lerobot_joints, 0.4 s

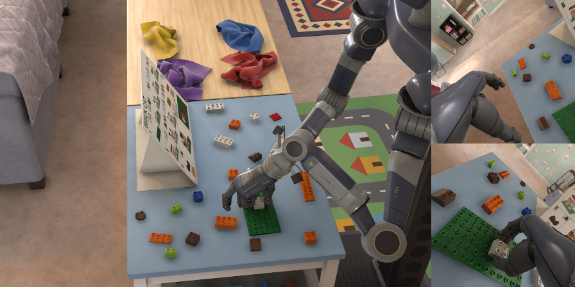R joints 6 15 -61 90 -16 -75 56, 426 44 786, 1 0 -100, 100 3 1, 27, tips 15 26 124, 23 67 125, 6 67 125, -10 42 56, -22 41 51. L joints 54 49 -73 114 29 -90 38, 486 210 963, 0 -1 -100, -100 0 0, 92, tips 15 7 124, 24 -98 126, 6 -101 125, -10 -40 67, -21 -39 60. Torso joints 603. Base. Camera 671 1282 2138, -7 -74 -66, -99 10 -1
{"right_j1.pos": 6.2, "right_j2.pos": 15.5, "right_j3.pos": -60.9, "right_j4.pos": 90.4, "right_j5.pos": -16.5, "right_j6.pos": -75.2, "right_j7.pos": 56.1, "right_grip.pos": 28, "right_thumb_x.pos": 14.7, "right_thumb_y.pos": 25.6, "right_thumb_z.pos": 124.2, "right_index_x.pos": 23.2, "right_index_y.pos": 67.1, "right_index_z.pos": 125.2, "right_middle_x.pos": 6.0, "right_middle_y.pos": 67.3, "right_middle_z.pos": 124.9, "right_ring_x.pos": -10.0, "right_ring_y.pos": 42.4, "right_ring_z.pos": 56.0, "right_little_x.pos": -21.8, "right_little_y.pos": 41.4, "right_little_z.pos": 50.8, "left_j1.pos": 54.0, "left_j2.pos": 48.9, "left_j3.pos": -72.9, "left_j4.pos": 113.7, "left_j5.pos": 29.2, "left_j6.pos": -89.6, "left_j7.pos": 37.7, "left_grip.pos": 96, "left_thumb_x.pos": 15.2, "left_thumb_y.pos": 7.5, "left_thumb_z.pos": 124.2, "left_index_x.pos": 23.9, "left_index_y.pos": -97.6, "left_index_z.pos": 125.5, "left_middle_x.pos": 6.1, "left_middle_y.pos": -101.5, "left_middle_z.pos": 125.3, "left_ring_x.pos": -9.9, "left_ring_y.pos": -39.9, "left_ring_z.pos": 66.8, "left_little_x.pos": -21.4, "left_little_y.pos": -38.6, "left_little_z.pos": 60.3, "t1.pos": 602.5, "forward.pos": 0.0, "left.pos": 0.0, "turn_left.pos": 0.0}

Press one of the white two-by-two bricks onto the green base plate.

{"right_j1.pos": 6.0, "right_j2.pos": 15.5, "right_j3.pos": -60.9, "right_j4.pos": 90.9, "right_j5.pos": -16.4, "right_j6.pos": -75.9, "right_j7.pos": 56.0, "right_grip.pos": 38, "right_thumb_x.pos": 14.8, "right_thumb_y.pos": 20.1, "right_thumb_z.pos": 124.4, "right_index_x.pos": 23.3, "right_index_y.pos": 72.7, "right_index_z.pos": 125.3, "right_middle_x.pos": 6.0, "right_middle_y.pos": 72.8, "right_middle_z.pos": 125.1, "right_ring_x.pos": -10.5, "right_ring_y.pos": 41.9, "right_ring_z.pos": 56.6, "right_little_x.pos": -21.4, "right_little_y.pos": 41.5, "right_little_z.pos": 50.8, "left_j1.pos": 38.5, "left_j2.pos": 49.0, "left_j3.pos": -73.7, "left_j4.pos": 102.9, "left_j5.pos": 21.3, "left_j6.pos": -87.4, "left_j7.pos": 48.3, "left_grip.pos": 57, "left_thumb_x.pos": 15.3, "left_thumb_y.pos": -13.4, "left_thumb_z.pos": 124.4, "left_index_x.pos": 23.6, "left_index_y.pos": -78.7, "left_index_z.pos": 125.6, "left_middle_x.pos": 6.0, "left_middle_y.pos": -81.4, "left_middle_z.pos": 125.3, "left_ring_x.pos": -9.8, "left_ring_y.pos": -39.9, "left_ring_z.pos": 65.9, "left_little_x.pos": -21.2, "left_little_y.pos": -38.6, "left_little_z.pos": 59.5, "t1.pos": 601.8, "forward.pos": 0.0, "left.pos": 0.0, "turn_left.pos": 0.0}
